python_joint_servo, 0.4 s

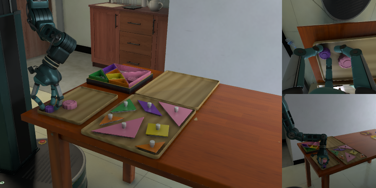R joints 42 8 81 -40 -93 -84, 279 -274 26, 0 0 -100, 75 66 0, 37, tips 0 -28 152, 22 12 151, -24 14 152. Torso joints 750. Base. Camera 828 -1194 530, -19 90 -40, 97 23 4
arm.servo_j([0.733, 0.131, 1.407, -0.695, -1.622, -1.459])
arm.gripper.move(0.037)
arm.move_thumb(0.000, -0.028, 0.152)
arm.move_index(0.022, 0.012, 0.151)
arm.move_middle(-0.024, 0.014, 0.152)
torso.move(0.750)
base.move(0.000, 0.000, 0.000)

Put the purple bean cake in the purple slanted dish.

arm.servo_j([0.733, 0.121, 1.521, -0.701, -1.702, -1.526])
arm.gripper.move(0.018)
arm.move_thumb(0.000, -0.023, 0.151)
arm.move_index(0.018, 0.010, 0.150)
arm.move_middle(-0.020, 0.011, 0.151)
